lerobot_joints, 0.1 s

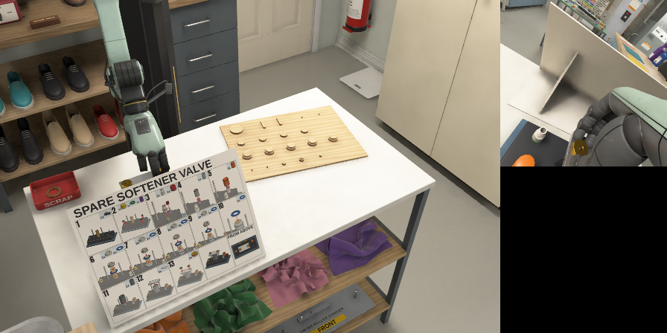R joints -31 27 102 1 -92 -1, 608 339 154, -1 0 -100, 85 52 -1, 19, tips 19 37 148, 31 75 150, 8 75 149, -14 49 71. Torso joints 631. Base. Camera 1536 791 1042, -73 -16 -66, -20 98 -1
{"j1.pos": -30.6, "j2.pos": 26.6, "j3.pos": 102.3, "j4.pos": 0.9, "j5.pos": -92.3, "j6.pos": -0.5, "grip.pos": 16, "thumb_x.pos": 19.2, "thumb_y.pos": 37.3, "thumb_z.pos": 148.0, "index_x.pos": 31.3, "index_y.pos": 75.5, "index_z.pos": 149.6, "middle_x.pos": 8.3, "middle_y.pos": 75.3, "middle_z.pos": 149.0, "ring_x.pos": -13.8, "ring_y.pos": 49.4, "ring_z.pos": 70.8, "t1.pos": 630.8, "forward.pos": 0.0, "left.pos": 0.0, "turn_left.pos": 0.0}

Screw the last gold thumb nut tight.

{"j1.pos": -35.9, "j2.pos": 26.9, "j3.pos": 101.9, "j4.pos": -14.6, "j5.pos": -94.3, "j6.pos": 19.1, "grip.pos": 4, "thumb_x.pos": 22.2, "thumb_y.pos": 52.2, "thumb_z.pos": 143.9, "index_x.pos": 29.9, "index_y.pos": 67.9, "index_z.pos": 147.5, "middle_x.pos": 8.0, "middle_y.pos": 68.1, "middle_z.pos": 146.1, "ring_x.pos": -13.8, "ring_y.pos": 50.2, "ring_z.pos": 68.6, "t1.pos": 630.8, "forward.pos": -0.1, "left.pos": -0.1, "turn_left.pos": 0.0}
